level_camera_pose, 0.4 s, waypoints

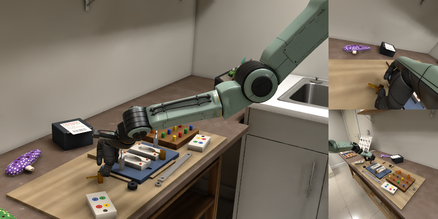R -168 622 1175, -26 97 0, -30 -8 95, 18, tips 22 30 128, 23 82 130, 8 52 89, -13 49 80. Base. Camera 1477, 2 33 94, 100 -5 0
R458656544474597500470492595018t500500500i500500500m500500500r500500500 B500500500

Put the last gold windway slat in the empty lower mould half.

R458658544474597500471492595012t500505500i500495500m500501499
